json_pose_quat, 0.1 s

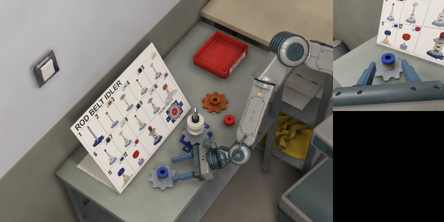R 356 672 55, 58 73 -35, 78 -62 0, 58. Camera -399 1219 1621, 49 -35 -80, -64 -76 -6
{"arm": {"position": [0.356, 0.672, 0.055], "rotation": [0.247, -0.742, -0.356, -0.512], "gripper": 0.058}}

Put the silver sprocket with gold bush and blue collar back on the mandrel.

{"arm": {"position": [0.367, 0.687, 0.033], "rotation": [0.248, -0.741, -0.357, -0.512]}}
